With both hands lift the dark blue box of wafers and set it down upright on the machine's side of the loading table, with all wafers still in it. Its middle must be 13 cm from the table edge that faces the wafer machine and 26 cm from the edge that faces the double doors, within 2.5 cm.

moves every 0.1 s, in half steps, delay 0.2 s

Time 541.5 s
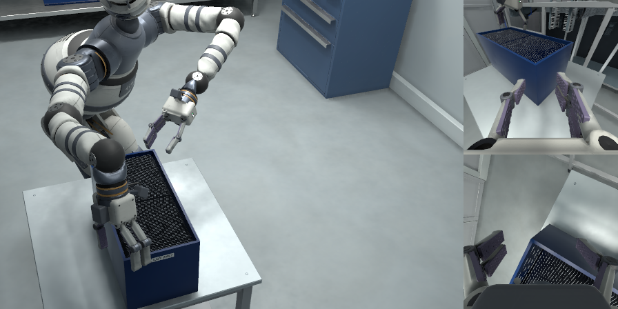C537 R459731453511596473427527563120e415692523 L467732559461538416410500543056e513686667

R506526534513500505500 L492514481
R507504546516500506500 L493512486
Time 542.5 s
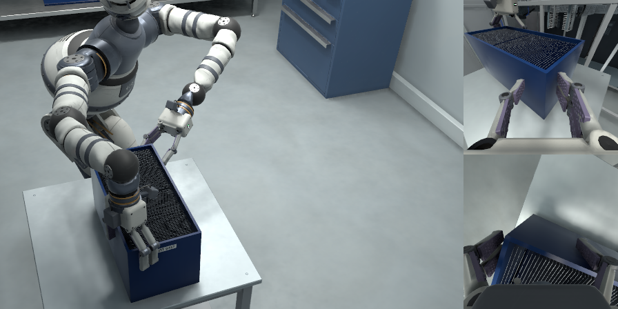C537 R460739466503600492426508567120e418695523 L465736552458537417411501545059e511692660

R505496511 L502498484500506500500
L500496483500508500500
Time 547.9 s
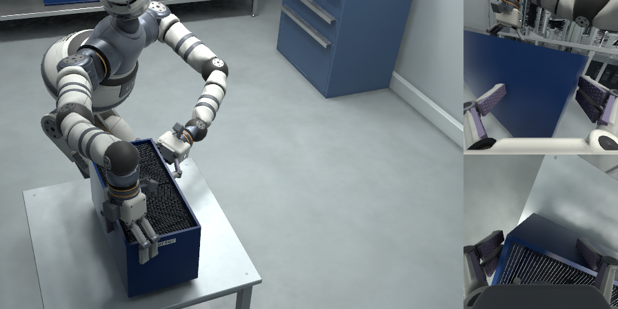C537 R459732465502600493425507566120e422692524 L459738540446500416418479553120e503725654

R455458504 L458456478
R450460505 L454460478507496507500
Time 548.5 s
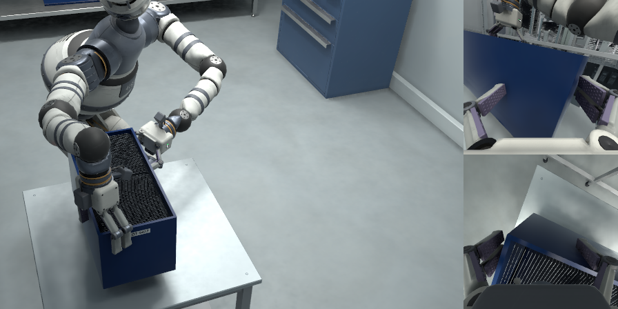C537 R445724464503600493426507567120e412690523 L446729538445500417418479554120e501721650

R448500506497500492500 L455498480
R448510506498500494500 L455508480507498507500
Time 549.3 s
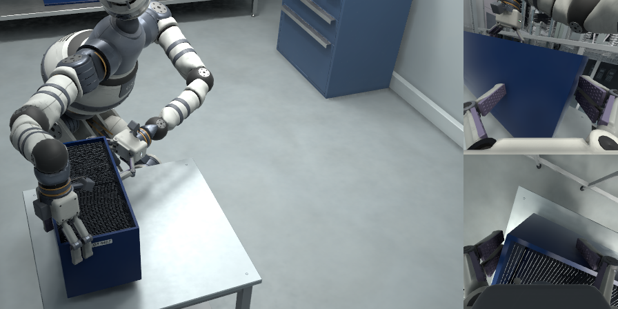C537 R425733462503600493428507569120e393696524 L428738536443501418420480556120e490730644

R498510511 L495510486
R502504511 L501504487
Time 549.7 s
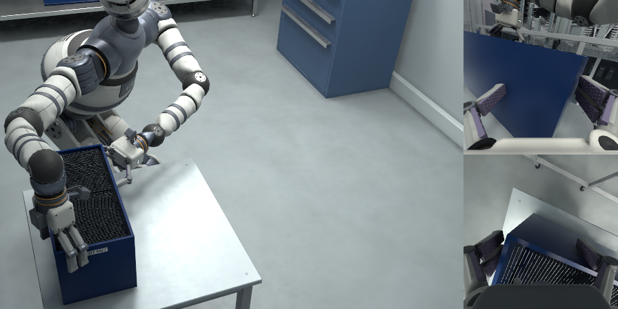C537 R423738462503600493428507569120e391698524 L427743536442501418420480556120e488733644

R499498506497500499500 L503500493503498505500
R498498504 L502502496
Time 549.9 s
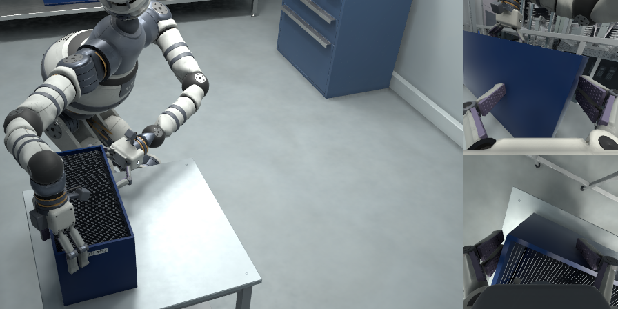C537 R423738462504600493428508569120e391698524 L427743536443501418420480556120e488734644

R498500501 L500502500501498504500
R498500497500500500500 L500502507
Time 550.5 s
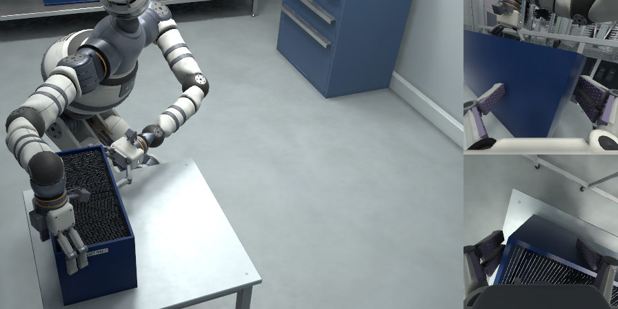C537 R423738461503600493429507570120e392698524 L427744538443500418419479556120e488736646

hold
R499472491494500499500 L512494521
R500442486491498497500 L525488544
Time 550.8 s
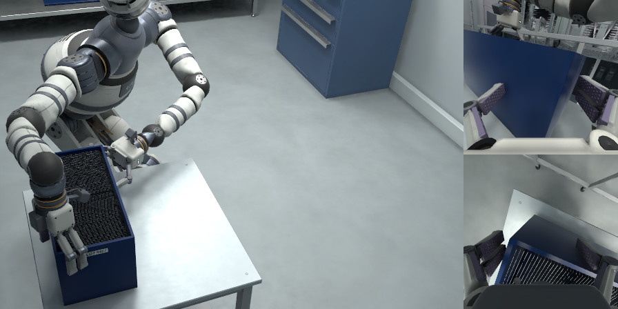C537 R423738461503600492428508569120e392698524 L427744538443500418420479556120e488736646

R500416486484498494500 L536482565
R498404489477498491500 L543478575
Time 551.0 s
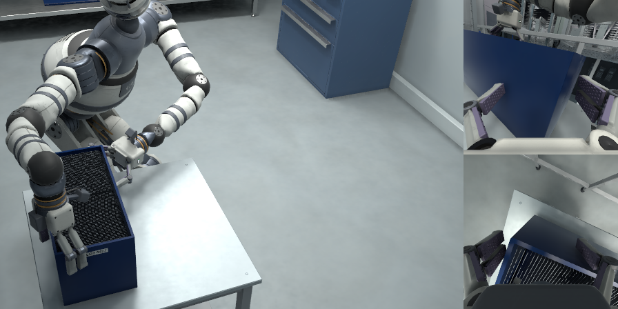C537 R423737460504600491428509569120e392697524 L428743539443500418420479556120e490736647

R500396500472500490500 L547476580
R506398513472500490500 L544476576
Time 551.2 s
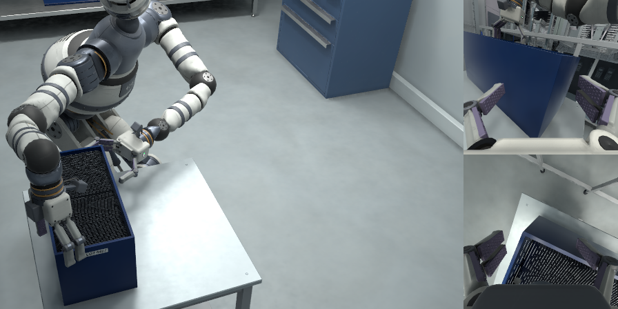C537 R423729459506599487428513568120e393695524 L431742546443500418419479555120e495736653

R510420522477500491500 L535482563
R507448524484500494500 L523488545
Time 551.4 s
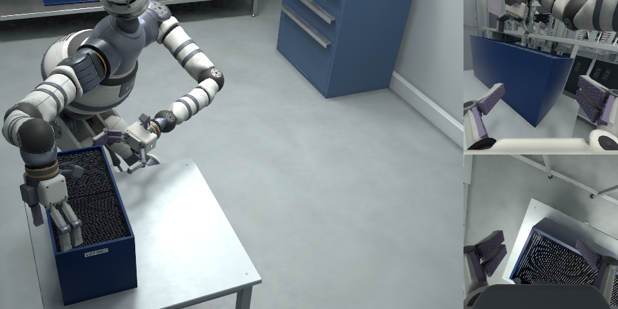C537 R423715459511596475429525566120e389694525 L437739556444501417419479555120e504735664

R504474517 L513494523
hold
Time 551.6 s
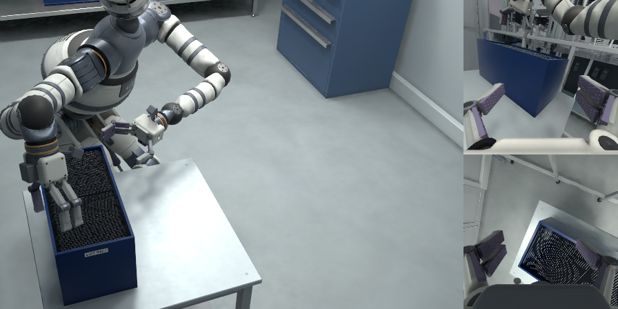C537 R424709461513594469429531564120e388695525 L440737561444500417419479555120e506735667

L500500500
hold
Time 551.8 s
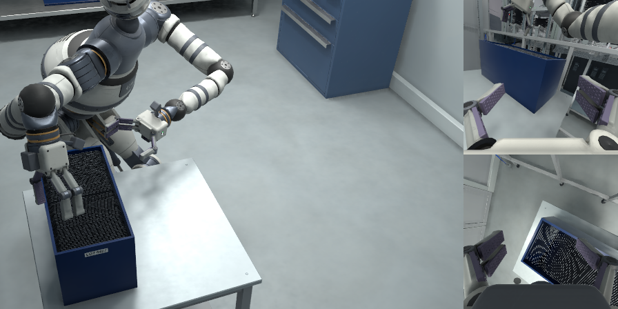C537 R425706463514593465430534562120e386695525 L442737564443500418419479555120e508734669

hold
hold
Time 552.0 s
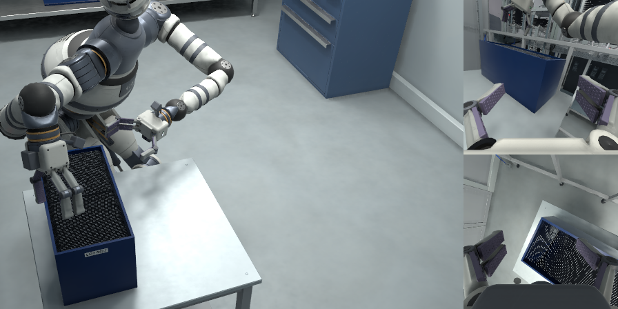C537 R425706463514593465430534563120e386695525 L442737563443500418419479555120e508734669

hold
hold
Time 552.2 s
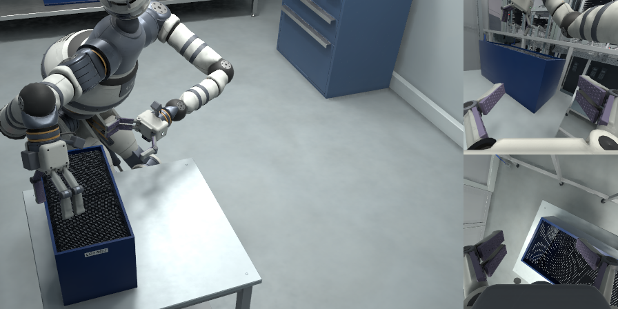C537 R425706463514593465430534563120e386695525 L442737563443500418420479556120e508734669

hold
hold
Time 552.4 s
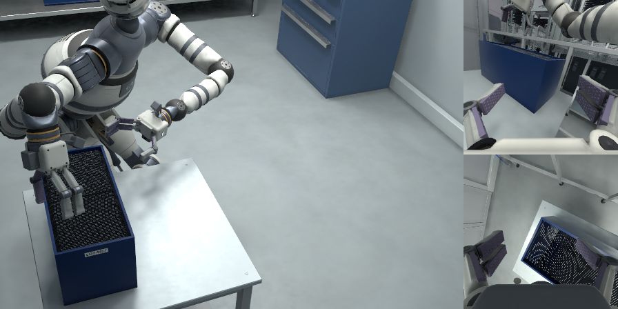C537 R425706463514593466430534563120e386695525 L442737563443500418420479556120e508734669

hold
hold
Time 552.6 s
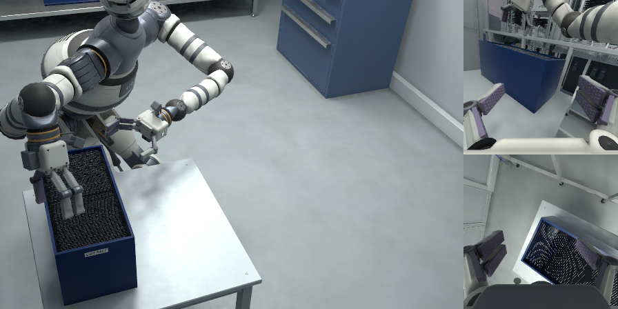C537 R425706463514593466430534563120e386695525 L442737563443500418420479556120e508734669

hold
hold
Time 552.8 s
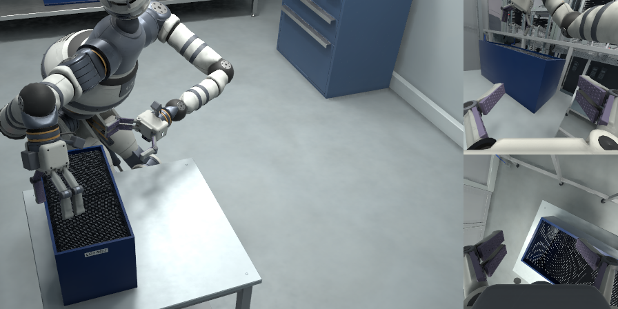C537 R425706463514593466430534563120e386695525 L442737563443500418420479556120e508734669

done
